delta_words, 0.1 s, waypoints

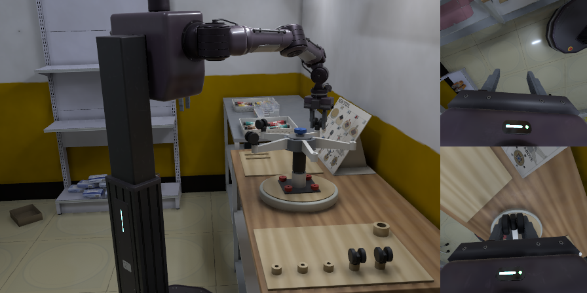R 389 454 1682, -1 100 -3, 84 -1 -54, 37. L -188 441 2058, 0 100 0, -35 0 -94, 59. Base. Camera 693, -1 30 95, 100 3 0

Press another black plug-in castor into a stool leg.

R down 14 near 1 tipaway 1 close 10 L right 2 tipaway 0 B500500500
